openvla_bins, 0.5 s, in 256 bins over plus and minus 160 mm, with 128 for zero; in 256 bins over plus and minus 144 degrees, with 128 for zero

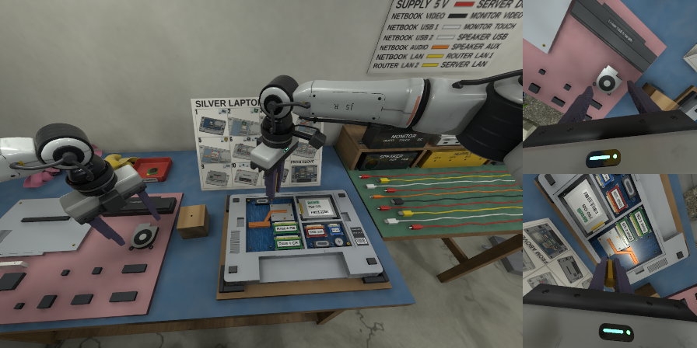R 33 45 525, 0 71 71, -59 57 -57, 17. L -319 137 494, 0 70 71, 66 -53 53, 82. Base. Head 0 45. Camera 1335, 0 -71 -71

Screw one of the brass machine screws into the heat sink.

128 127 129 128 88 88 0 128 128 128 128 128 128 164 128 128 128 128 128
